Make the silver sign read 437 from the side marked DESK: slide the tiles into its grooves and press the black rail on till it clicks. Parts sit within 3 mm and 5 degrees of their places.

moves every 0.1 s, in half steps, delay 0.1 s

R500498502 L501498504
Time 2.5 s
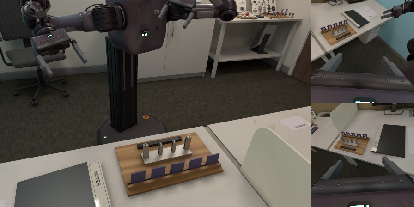C533 R437581419561559447429513431110e377575519 L524559500457561434412487546110e607556579

B500496503
L500500502 B501487511
B502475522
B503463532
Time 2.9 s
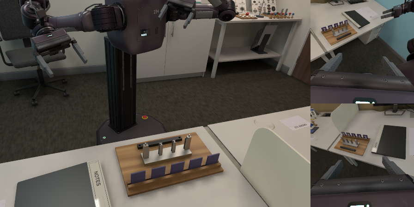C533 R438580417562559449430513430110e375575516 L524559500458561433411487544110e605556579

B504454539
B504448545
B505445547
B505446547
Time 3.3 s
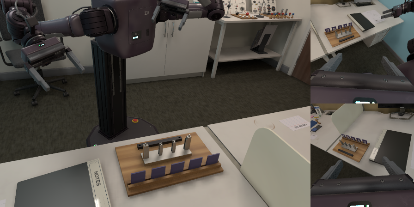C533 R442581396568559457440513421110e369575490 L517559489467561428406487532110e590556579

B505450544
B504456539
B503465531
B502476521
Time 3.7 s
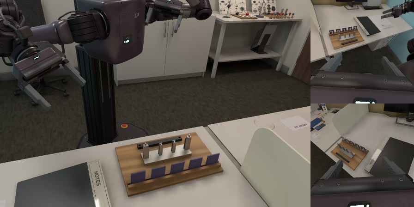C533 R450581376573559467450513414110e365575458 L512559478476562425403487520110e572556577

B501488510
hold
hold
R499498504 L499498504
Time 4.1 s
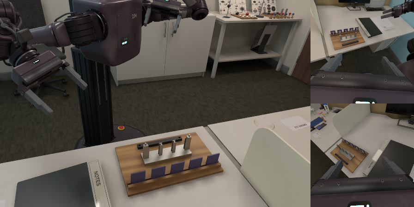C533 R452581372574559468453513413110e364575449 L511559476478561424402487517110e566556576

hold
hold
hold
hold
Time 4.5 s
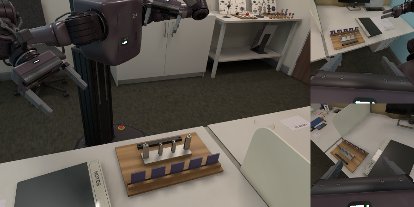C533 R452581372574559468452513413110e364575450 L511559476478562424402487517110e567556576

R511502502498496500460
R522510498498490500460
R543520491498482500460
R561530488496476501500
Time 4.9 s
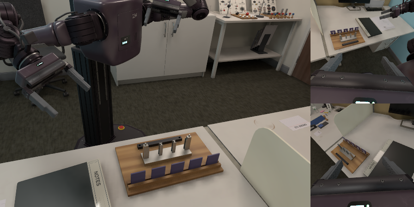C533 R455583372576559472457512410110e365575448 L511559476478561424402487517110e566556576

R575538485494470501500
R581540484494466499460e526486425
R583540484494466499460e533484419
R583540484492466501460e541482420
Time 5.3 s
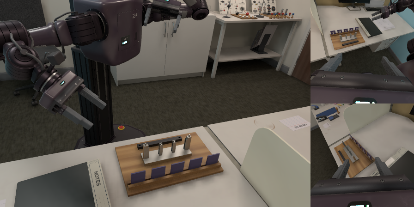C533 R473592368580558489480509402070e369571433 L511559476478561424402487517110e566556576

R583540486492466501460
R583540484494466499500
R581542484494466501500
R579542485494466501500
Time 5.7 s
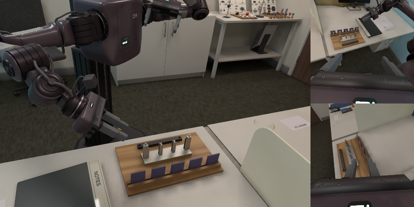C533 R491601364580559508507504400030e379566415 L511559476478561424402487517110e566556576

R577546487494468499500
R572554492494474499500
R557560499496484501500
R539562504498492500500
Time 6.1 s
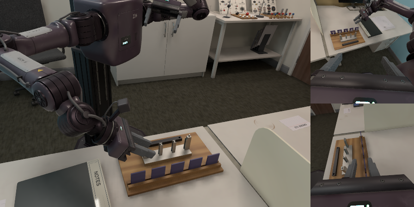C533 R508613361577560523529500404030e396561399 L511559476478561424402487517110e566556576

R523548506498496500500
R511530506
R505512503
hold
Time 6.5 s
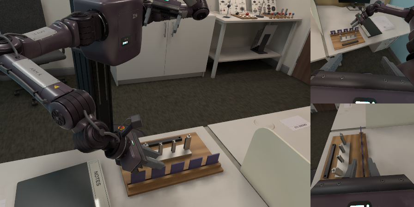C533 R513623361576560525532500405030e403561396 L511559476478561424402487517110e566555576

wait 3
R499496504
hold
R499496504
hold
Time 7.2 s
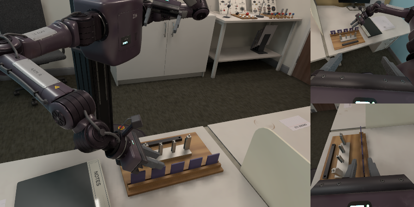C533 R513623362576560525532500405030e403562396 L511559476478561424402487517110e566555576

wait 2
R500504502500500500490
R503514504
R507526503
R509532503
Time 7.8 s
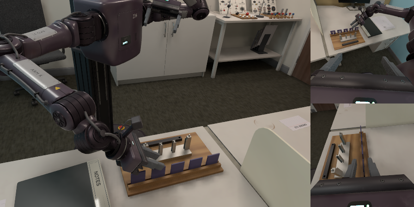C533 R513624362576560525532500405025e404562395 L511559476478561424402487517110e566555576

R509528503
R505518503
R501508504
hold
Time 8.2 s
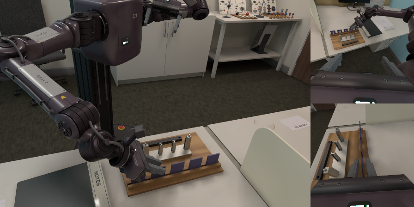C533 R515631362576560525532500405020e406562394 L511559476478561424402487517110e566555576

hold
R500498502500500498480
hold
hold
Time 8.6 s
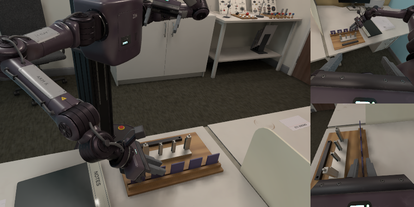C533 R515631362576560525532500405020e406562394 L511559476478561424402487517110e566555576

hold
hold
hold
R498494502
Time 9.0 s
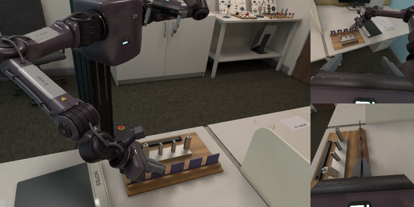C533 R515631362576560525532500405003e406562394 L511559476478561424402487517110e566555576

R498486502
R500474502
R503454506
R508436511
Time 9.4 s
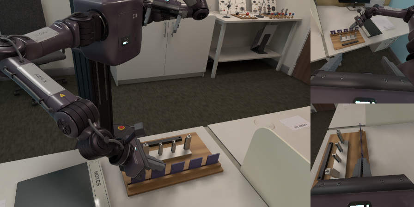C533 R515627362576560525532500405003e405562395 L511559476478561424402487517110e566555576

R525436530
R545446549500500502500
R559456561
R564464566
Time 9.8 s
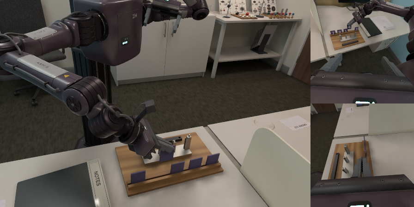C533 R522615369576560525531500405003e405561395 L511559476478561424402487517110e566555576

R563466571
R552470570
R526486569
R502504560
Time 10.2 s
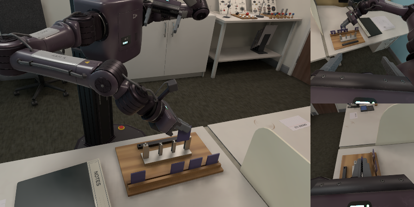C533 R535609384576560525532500405003e410561393 L511559476478561424402487517110e566555576

R492516538
R494522515
R499514504
hold
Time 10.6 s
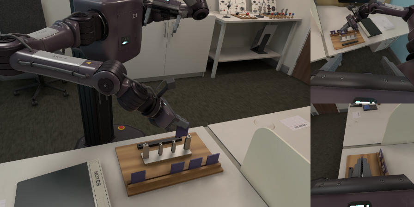C533 R534612391576560525531500405003e408561394 L511559476478561424402487517110e567555576

hold
hold
hold
hold
R498504502
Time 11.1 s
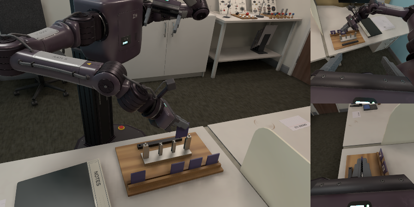C533 R534612391576560525532500405003e408561393 L511559476478561424402487517110e566555576

R498512502502498500500
R498516502
R498516502
R500522502
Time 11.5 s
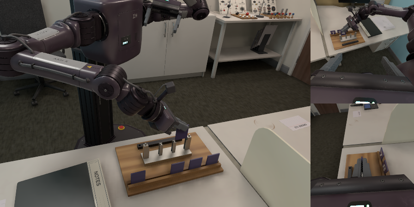C533 R534615391576560527532501405003e408561393 L511559476478561424402487517110e566555576

R500530502
R498540502
R498542500
R498534502
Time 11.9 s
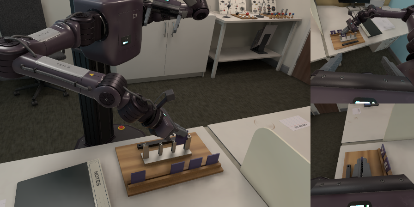C533 R534622391576560527532501405003e409562393 L511559476478561424402487517110e566555576

R498522502
R498510502
hold
hold
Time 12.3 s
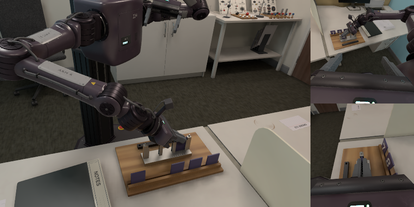C533 R534628391576560527532501405003e410563393 L511559476478561424402487517110e566555576

R498498502500500500527
hold
hold
hold
R500498502
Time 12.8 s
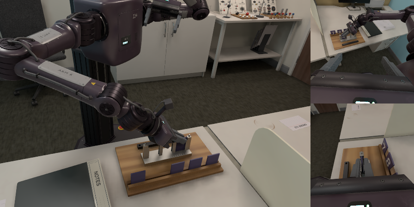C533 R534628391576560527532501405017e410563393 L511559476478561424402487517110e567555576

hold
R500496502
R498486502
R498472500
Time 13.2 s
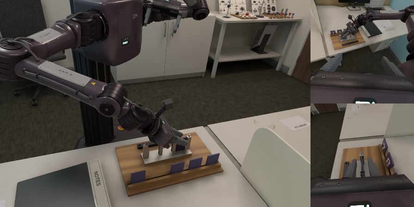C533 R534627391576560527532501405030e410563392 L511559476478561424402487517110e567555576

R491454495
R481446485498500500500
R459464462498500502500
R440492443499500504500
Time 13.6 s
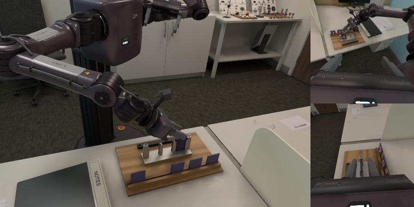C533 R531618388576560526532500405030e407562394 L511559476478561424402487517110e566555576

R432504430
R430508431498500502500
R430510433496500503500
R432512434498500502500
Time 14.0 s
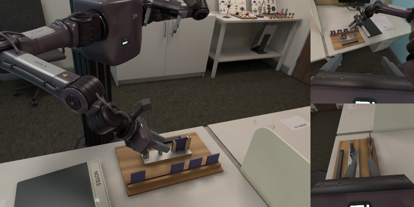C533 R515619372574562525532500405030e401561397 L511559476478561424402487517110e566555576

R437514438
R446514446
R462510464
R478504479
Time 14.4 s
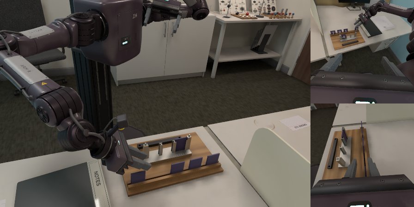C533 R502623359574562525532500405030e399561398 L511559476478561424402487517110e566555576

R488500492
hold
hold
hold
R500506502498502500490
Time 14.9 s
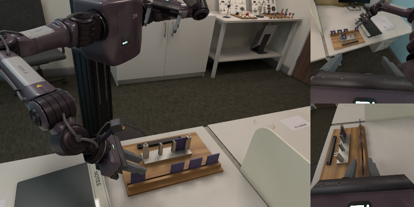C533 R500623357574563525532500405030e399560398 L511559476478561424402487517110e566556576

R500514502
R499524504
R499532504
R498526502
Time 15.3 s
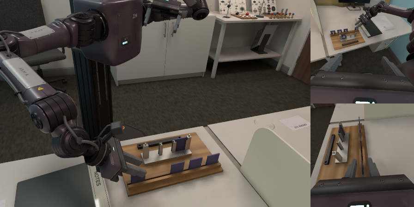C533 R500628357574563524531500405030e399561398 L511559476478561424402487517110e566556576

R498516502500500502500
R500508502
R500500502
hold
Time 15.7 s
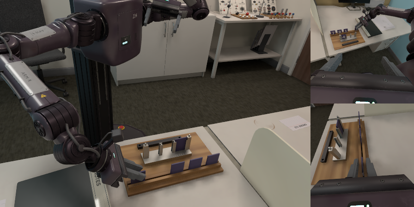C533 R500631357573563524531500405020e400561397 L511559476478561424402487517110e566555576

R498496502498500500480
hold
hold
hold
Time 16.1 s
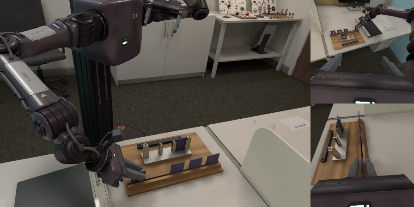C533 R500631357573564524531500405020e400561397 L511559476478561424402487517110e566556576

hold
hold
R500496502
R500486502
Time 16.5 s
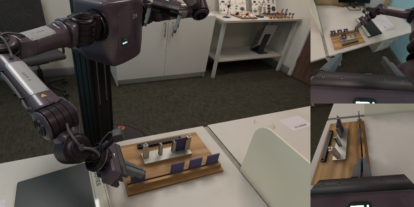C533 R500631357573564524531500405003e400561397 L511559476478561424402487517110e566556576

R500472502500500498500
R503450506
R510434512
R532438533
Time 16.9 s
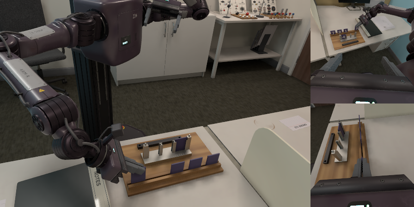C533 R501625357574563524531499405003e399560398 L511559476478561424402487517110e566556576

R554450554
R565460564
R570464567
R570466569
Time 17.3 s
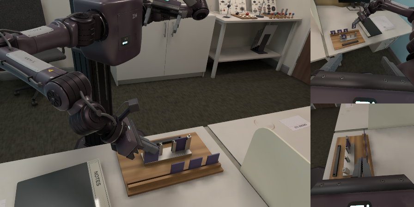C533 R513613369574563524531499405003e400560397 L511559476478561424402487517110e566556576

R563470571
R534486569
R505504564
R493516542
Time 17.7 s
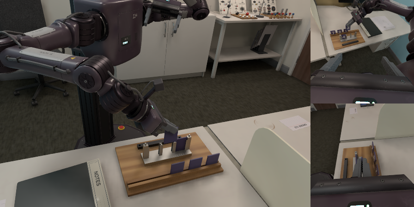C533 R524609382573564524531499405003e402560396 L511559476478561424402487517110e566555576

R495520517
R499514504
hold
R498498502
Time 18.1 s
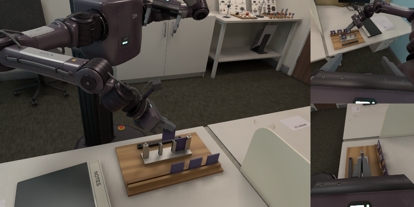C533 R523613387574563524531500405003e400560397 L511559476478561424402487517110e567555576

R498498502500500500500
R498498502
R498504502
R498510502502498502500
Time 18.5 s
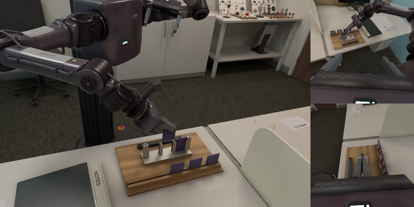C533 R523613387574563524531500405003e400560397 L511559476478561424402487517110e566555576

R498514502
R499516504
R499524504
R498532502
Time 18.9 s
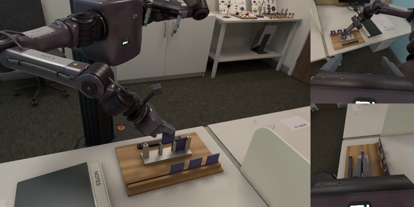C533 R523616387573563525532501405003e401560397 L511559476478561424402487517110e566555576

R498538502
R498540502
R498534502
R498522502
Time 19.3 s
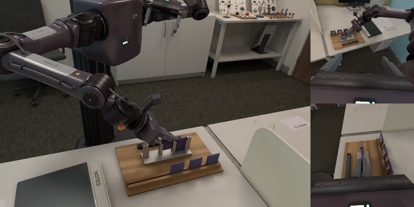C533 R523624387573564526532501405003e402561396 L511559476478561424402487517110e566555576

R498508502
R498502502
hold
hold
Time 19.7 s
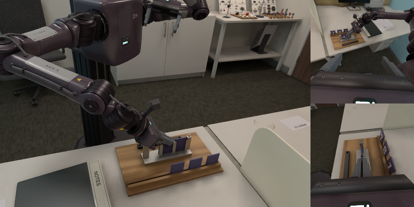C533 R523628387573563525532501405003e403562396 L511559476478561424402487517110e566555576

R498498502500500500527
hold
hold
hold
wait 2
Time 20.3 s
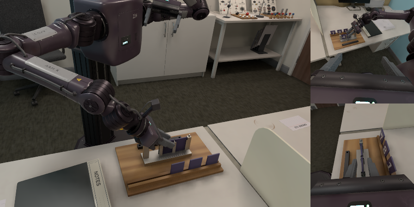C533 R523628387573563525532501405030e403562396 L511559476478561424402487517110e566555576

R500496502
R500486502
R502474502
R510454500
R524444496
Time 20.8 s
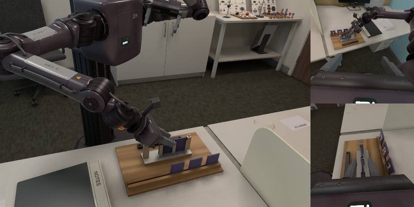C533 R523625387573563525532501405030e402561396 L511559476478561424402487517110e566555576

R554466485498500502500
R581494476496500503500
R593510472
R593514472498500502500
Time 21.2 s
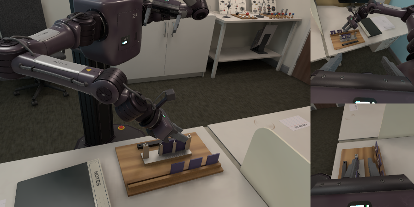C533 R537619383572565525532500405030e418565390 L511559476479561424402487517110e566555576

R583514476e596510482
R572514482
R550510485
R529506493
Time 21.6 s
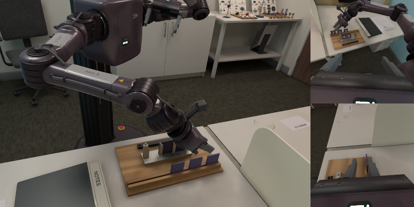C533 R553622378572565525532500405030e432566388 L511559476478561424402487517110e567555576

R512500496
hold
R498498502
hold
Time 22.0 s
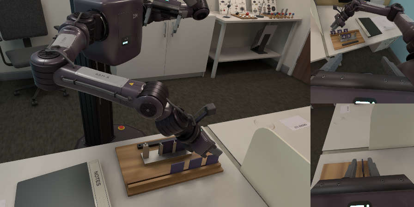C533 R557623376572565524532500405030e437567388 L511559476478561424402487517110e567555576

R501500504500500500490
R501506504
R503514504
R505526505498500500500
R507532505
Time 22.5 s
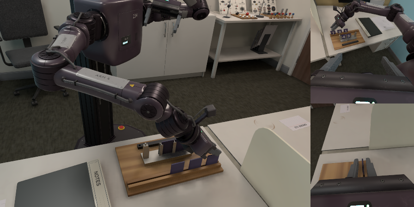C533 R557625376572565525532500405020e437568388 L511559476478561424402487517110e567555576

R507528505
R503520504
hold
R498500502500500502500
